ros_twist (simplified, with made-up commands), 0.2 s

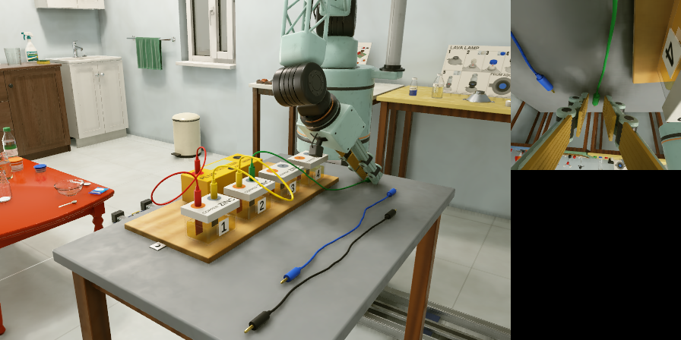R 566 372 28, -67 23 -70, -33 -94 0, 30. Camera 1572 746 388, -77 -55 -32, -59 81 0

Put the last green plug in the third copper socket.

twist: {linear: {x: 0.000, y: 0.000, z: 0.000}, angular: {x: 0.00, y: 0.00, z: 0.00}}
gripper: {position: 0.000}
